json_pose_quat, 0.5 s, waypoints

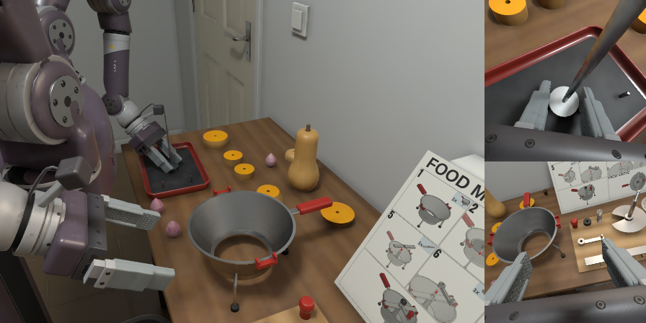R 167 -313 234, 84 -2 -55, -5 -100 -5, 94. L 297 213 27, 51 -49 -71, -69 -72 0, 40. Base. Camera 138 -673 574, 33 78 -52, 92 -39 0
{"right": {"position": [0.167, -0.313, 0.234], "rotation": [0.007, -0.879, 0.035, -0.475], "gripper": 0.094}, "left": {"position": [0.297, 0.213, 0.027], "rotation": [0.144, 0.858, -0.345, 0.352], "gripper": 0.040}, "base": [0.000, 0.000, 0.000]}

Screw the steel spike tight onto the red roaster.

{"left": {"position": [0.296, 0.214, 0.028], "rotation": [0.210, 0.772, -0.510, 0.316], "gripper": 0.029}}
